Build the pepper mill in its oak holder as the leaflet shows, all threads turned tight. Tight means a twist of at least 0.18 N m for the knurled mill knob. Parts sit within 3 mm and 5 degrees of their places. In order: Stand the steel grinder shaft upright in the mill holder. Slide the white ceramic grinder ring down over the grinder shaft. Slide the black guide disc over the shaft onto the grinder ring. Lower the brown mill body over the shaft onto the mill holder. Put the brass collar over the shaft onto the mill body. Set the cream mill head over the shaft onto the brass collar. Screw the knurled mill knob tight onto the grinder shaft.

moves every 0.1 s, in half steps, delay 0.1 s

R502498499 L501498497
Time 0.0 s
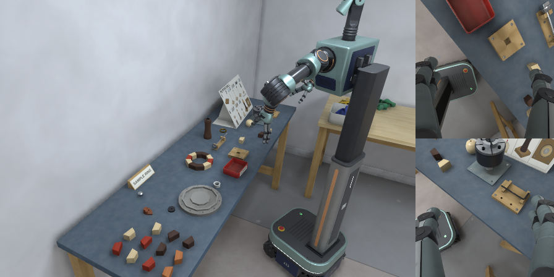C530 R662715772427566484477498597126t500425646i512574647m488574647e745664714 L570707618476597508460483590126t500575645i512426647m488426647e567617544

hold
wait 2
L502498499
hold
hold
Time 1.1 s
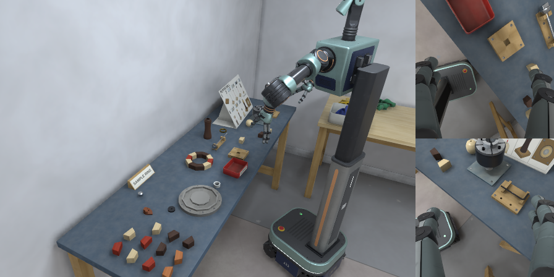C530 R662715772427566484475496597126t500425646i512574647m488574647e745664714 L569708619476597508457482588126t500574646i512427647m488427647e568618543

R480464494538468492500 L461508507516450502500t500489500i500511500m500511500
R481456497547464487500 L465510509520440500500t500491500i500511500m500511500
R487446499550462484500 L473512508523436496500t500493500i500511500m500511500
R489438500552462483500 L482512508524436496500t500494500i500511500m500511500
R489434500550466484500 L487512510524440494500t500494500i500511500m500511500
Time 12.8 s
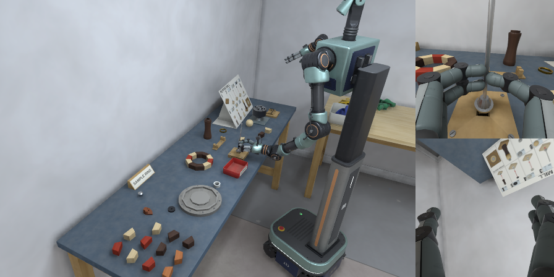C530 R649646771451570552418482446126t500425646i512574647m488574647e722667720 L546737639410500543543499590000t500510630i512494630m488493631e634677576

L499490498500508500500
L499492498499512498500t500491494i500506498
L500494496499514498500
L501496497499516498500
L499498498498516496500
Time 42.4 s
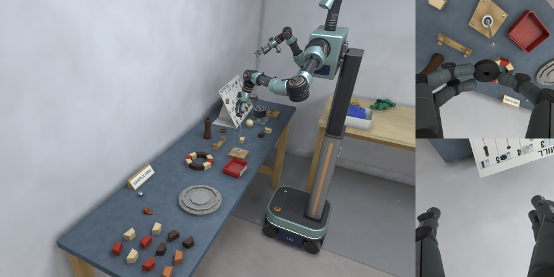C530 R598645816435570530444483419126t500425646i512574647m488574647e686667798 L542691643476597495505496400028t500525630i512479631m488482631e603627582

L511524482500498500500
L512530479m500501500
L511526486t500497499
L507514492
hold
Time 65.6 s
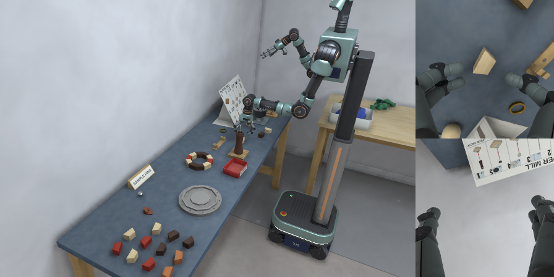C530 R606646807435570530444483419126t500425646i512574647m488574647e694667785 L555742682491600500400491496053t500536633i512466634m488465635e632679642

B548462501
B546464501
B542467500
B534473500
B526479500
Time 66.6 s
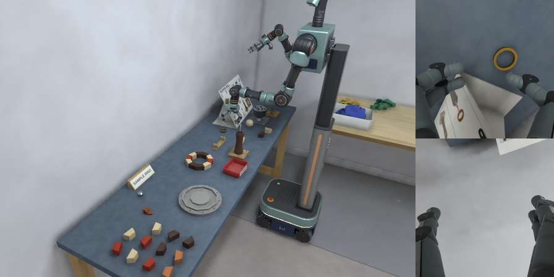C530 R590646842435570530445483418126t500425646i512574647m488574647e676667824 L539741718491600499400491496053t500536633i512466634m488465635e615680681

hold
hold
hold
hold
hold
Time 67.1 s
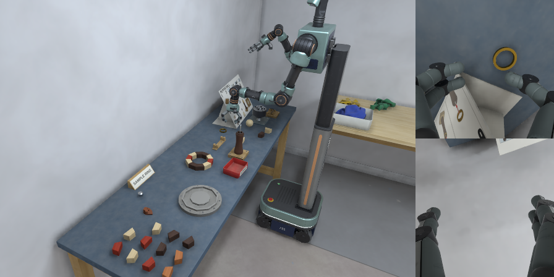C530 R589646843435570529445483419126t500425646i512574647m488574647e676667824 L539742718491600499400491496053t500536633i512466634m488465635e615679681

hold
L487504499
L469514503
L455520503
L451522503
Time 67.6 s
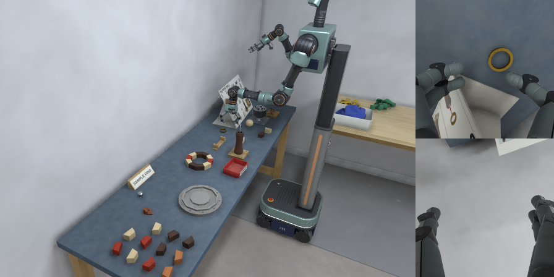C530 R590646842435570530445483419126t500425646i512574647m488574647e676667824 L535744718491600499400491496053t500536633i512466634m488465635e612679682

L458520499
L471514498
L486506498
hold
L502498499
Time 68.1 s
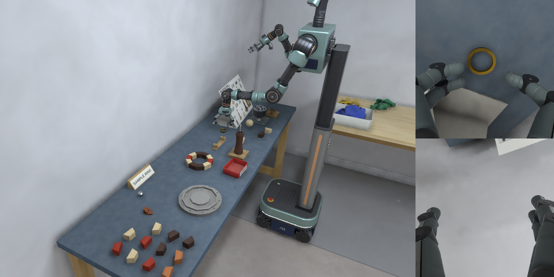C530 R589646842435570530445483419126t500425646i512574647m488574647e677667824 L526748719491600499400491496053t500536633i512466634m488465635e602675684

hold
L502502499
L504520498
L503540497
L503542497
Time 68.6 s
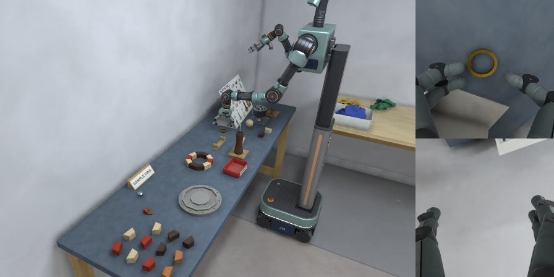C530 R589646843435570530445483419126t500425646i512574647m488574647e676667824 L526751718491600499400491496053t500536633i512466634m488465635e602675685

L502536499
L502526499
L502518499
hold
Lt500495496i500505497m500505497
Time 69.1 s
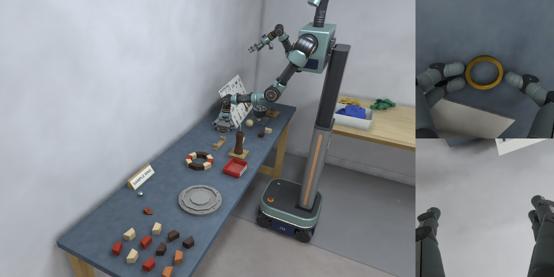C530 R590645842435570530445483419126t500425646i512574647m488574647e676667824 L527758718491600500400491496052t500536633i512466633m488466633e599674686

Lt500495497
L499508498m500505498
Lt500499500i500505500m500505500
Lt500503502i500500501
Lt500501501i500501500m500501500
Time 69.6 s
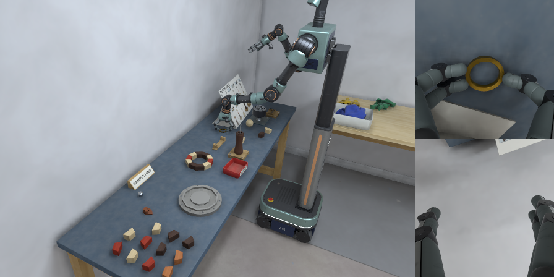C530 R589646843435570529445483419126t500425646i512574647m488574647e676667824 L526759719491600500400491496045t500532630i512470630m488471630e599674686

Lt500497500i500501499
Li500501500
Lt500495498i500502500m500501500
Lt500497498
Li500503500
Lm500502500
Lt500496499i500504500m500503500
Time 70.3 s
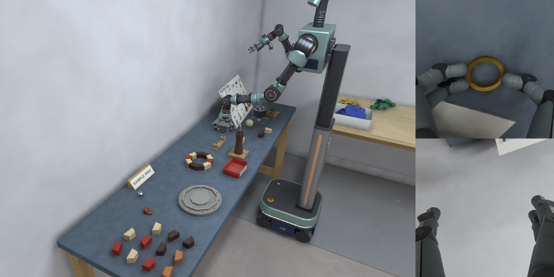C530 R589646843435570530445483419126t500425646i512574647m488574647e676667824 L526759719491600500400491496044t500532629i512471630m488472630e599674686

L503484497
L503454497500496500500
L500422496500488500500t500494498i500505499m500505499
L500402491499480498500
L497394479499474498500
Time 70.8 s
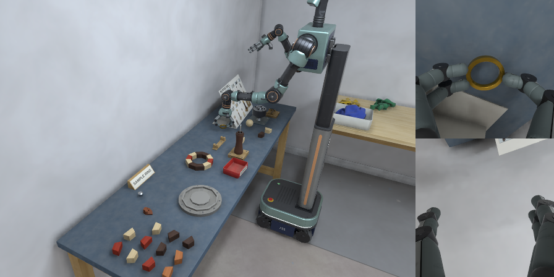C530 R589646842435570530445483419126t500425646i512574647m488574647e676667824 L526748718491600499401491490043t500532630i512471631m488472631e602675684

L493398461499468498500
L489410441500466500500
L487424427500468500500
L487436414499470498500
L487442407500474500500
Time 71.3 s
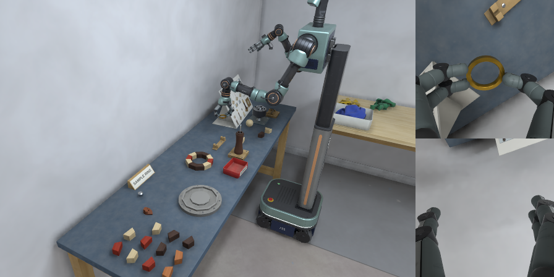C530 R589646843435570529445483419126t500425646i512574647m488574647e676667824 L523724704492600496408491462043t500532630i512471631m488473631e600675673

L486442405500474500500
L486440405500476500500
L486438410498476501500
L485436414498476501500
L486428421501476502500
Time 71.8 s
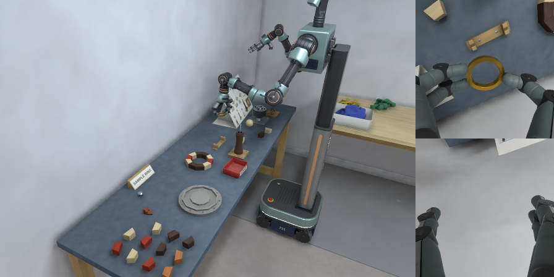C530 R589646842435570530445483418126t500425646i512574647m488574647e677667824 L519708679493600494420490441043t500532630i512471631m488473631e593667649

L488424429501476502500
L488428440500478500500
L491442456500486500500
L496460471500492500500
hold
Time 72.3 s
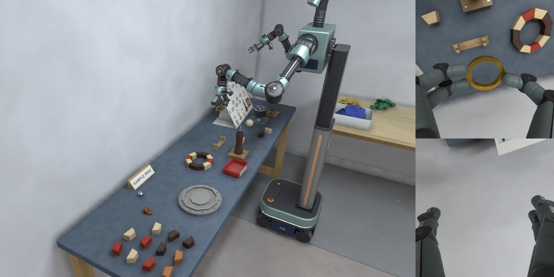C530 R589646842435570530445483418126t500425646i512574647m488574647e676667824 L515690663493599493432490428043t500532630i512471631m488473631e587651630

L504494498
hold
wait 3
L505498502
hold
hold
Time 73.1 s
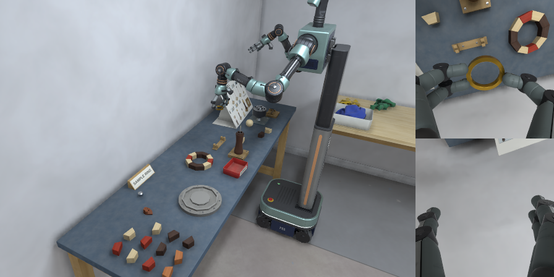C530 R589646842435570530445483419126t500425646i512574647m488574647e676667824 L515689662493600493432490427043t500532630i512471631m488473631e586649628

hold
B497499500
B487497500
B473494500
B460491500
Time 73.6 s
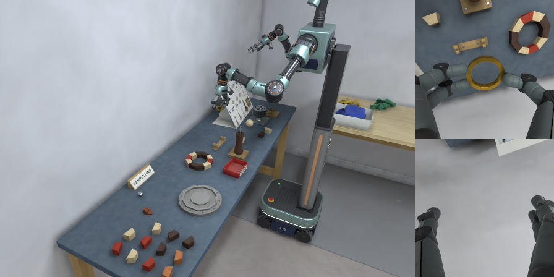C530 R590646842435570529445483419126t500425646i512574647m488574647e679667824 L516690662494600493432490427043t500532630i512471631m488473631e589649628

B449489499
B442488499
B440487500
B443487500
B449489499
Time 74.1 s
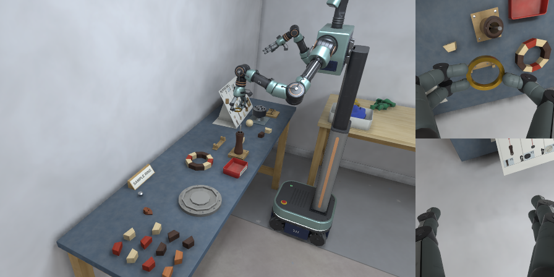C530 R620645834435570530445483419126t500425646i512574647m488574647e706667816 L545689654493599493432490427043t500532630i512471631m488473631e616648619

B458491499
B471494500
B483496500
hold
hold
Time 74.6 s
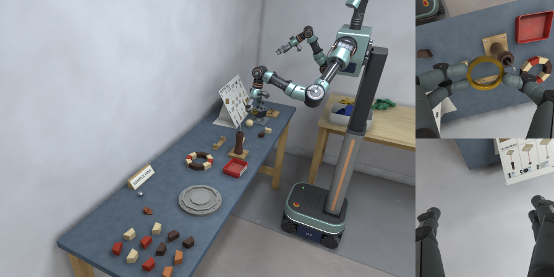C530 R640645829435570530444483419126t500425646i512574647m488574647e726667810 L565689649493599493432490427043t500532630i512471631m488473631e635649615

Lt500493498i500506499
hold
hold
hold
hold
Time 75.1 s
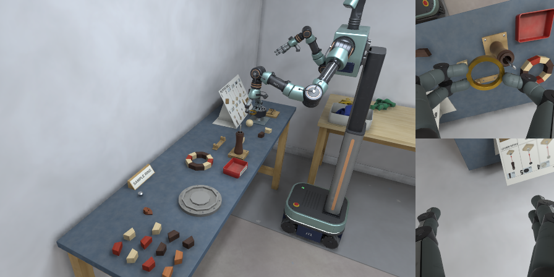C530 R638646829435570530444483419126t500425646i512574647m488574647e726667810 L563690650494600493432490427043t500532630i512472631m488473631e635649615

hold
hold
hold
L481510487
L460524470
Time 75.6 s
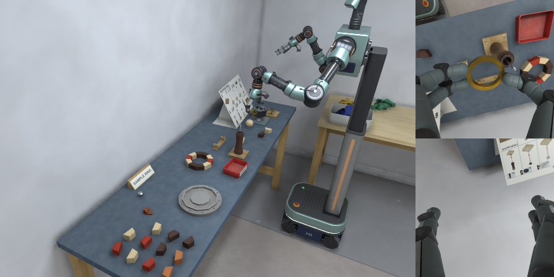C530 R638646829435570530444483419126t500425646i512574647m488574647e726667810 L564690649493600493432490427043t500532630i512472631m488473631e635649615

L439538462500498500500
L428550462
L444568473
L466582483
L486574493
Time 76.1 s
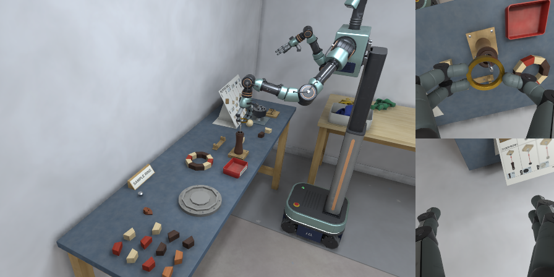C530 R639646829435570530444483419126t500425646i512574647m488574647e726667810 L549702641495600493433491427043t500532630i512472631m488473631e629652626

L499556498
L504530500
hold
hold
hold
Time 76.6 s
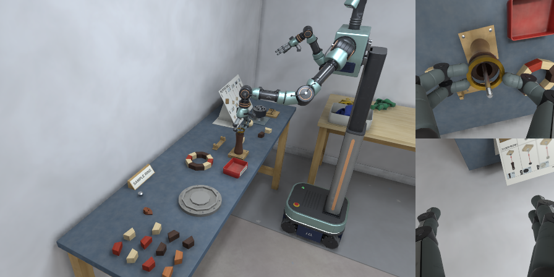C530 R639646829435570530444483419126t500425646i512574647m488574647e726667811 L547715640494600493433490427043t500532630i512472631m488473631e629655631

hold
hold
hold
hold
hold
L503502501499500503500
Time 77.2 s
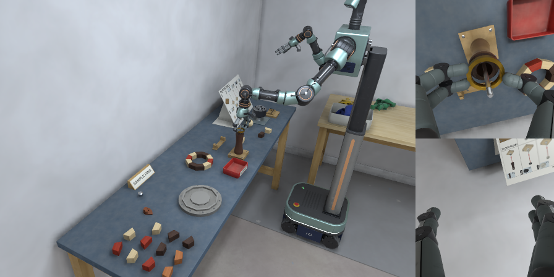C530 R639646829435570530444483419126t500425646i512574647m488574647e726667810 L547715640494600493433490427043t500532630i512472631m488473631e629655631

L503508503497500503500
L503512503
L503512501
L502510499
L503510501
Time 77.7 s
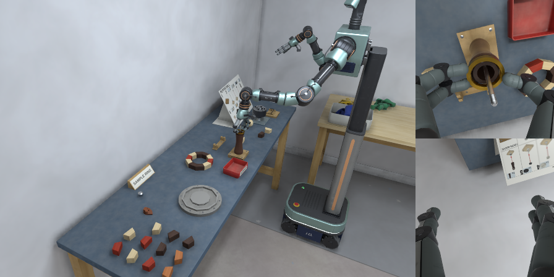C530 R639646829435570530444483419126t500425646i512574647m488574647e726667810 L547718640492599491433488427043t500532630i512472631m488473631e630656632

hold
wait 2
Lt500497499i500503499m500502499
L504496498t500500499i500501500m500501500
Lt500501501i500498500m500498500
Lt500503504i500497500m500497500
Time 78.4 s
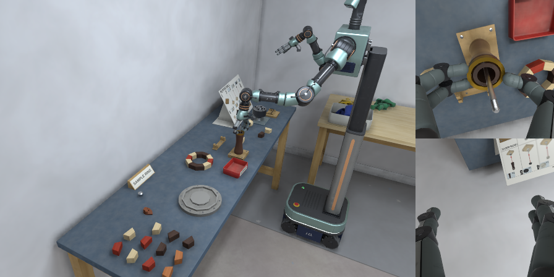C530 R639646829435570530444483419126t500425646i512574647m488574647e726667810 L547719640492599491433488427044t500533630i512472631m488473631e630657632

L503496501t500503506i500495501m500495500
Lt500504506i500493506m500492506
Lt500501501
Lt500501499
L503494501i500497504m500497504
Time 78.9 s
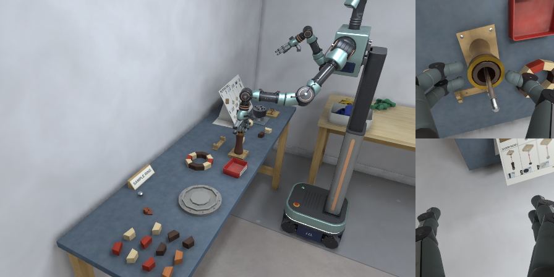C530 R639646829435570530444483419126t500425646i512574647m488574647e726667810 L547719641492599491433488427056t500537636i512464636m488464636e630656632

L501474513503504501500t500503503m500497504
L500456529505510502500i500498503
R504498500 L499466560510518502500
L503490589515524504500
L514512603517524503500
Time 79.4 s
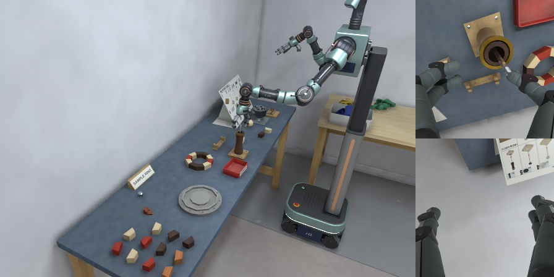C530 R639645829435570530444483419126t500425646i512574647m488574647e726667810 L546713650490600498426492433062t500539639i512461640m488461640e629656633

L524526601515520504500t500501500
L532534595515518504500
L539538592514516502500
L545538589512514503500
L549540588512514503500
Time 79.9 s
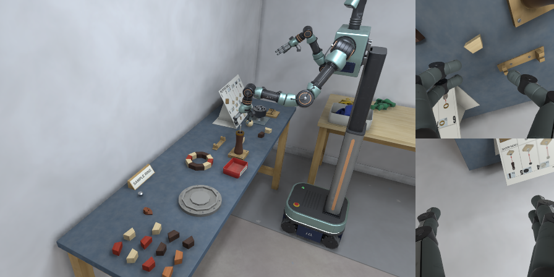C530 R639646829435570530444483419126t500425646i512574647m488574647e726667811 L554722677488598514415497447063t500540639i512461640m488461640e635665642

L548538586513514505500
L550538587513514505500
L551536589513512505500
L549532588513512505500
L548530592515512504500
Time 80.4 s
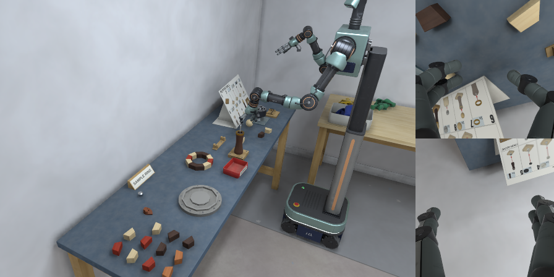C530 R639646829435570530444483419126t500425646i512574647m488574647e726667811 L567733701487596527409499458063t500540639i512461640m488461640e646673653

L545528594516514506500
L538524595519514507500
L531520592519512507500
L522516578513508505500
L512512556508506503500
